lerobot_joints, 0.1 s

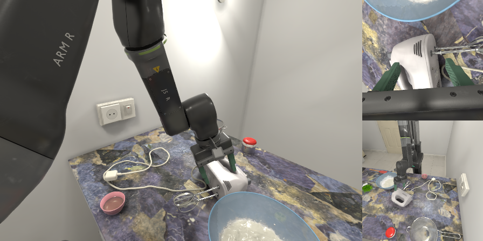R joints -16 46 107 -49 21 1, 557 37 101, 28 -20 -94, -82 45 -34, 82. Torso joints 476. Camera 192 -178 457, 62 67 -40, 74 -68 1
{"j1.pos": -16.2, "j2.pos": 45.9, "j3.pos": 107.0, "j4.pos": -49.3, "j5.pos": 20.8, "j6.pos": 0.7, "grip.pos": 74, "t1.pos": 476.1}

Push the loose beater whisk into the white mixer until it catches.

{"j1.pos": -15.4, "j2.pos": 45.9, "j3.pos": 107.4, "j4.pos": -49.5, "j5.pos": 18.9, "j6.pos": 2.3, "grip.pos": 74, "t1.pos": 476.1}
